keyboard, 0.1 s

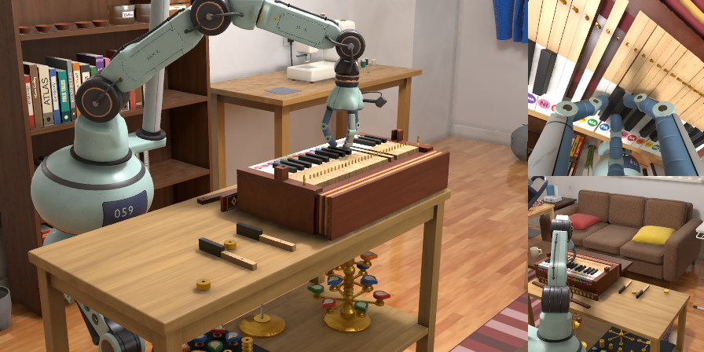R 200 466 1767, -5 100 -1, -68 -4 -73, 27, tips 0 -21 147, 18 11 146, -18 11 146. Base. Camera 602, 0 30 95, 100 1 0

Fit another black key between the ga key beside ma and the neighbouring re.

> a12 r6 s16 z2
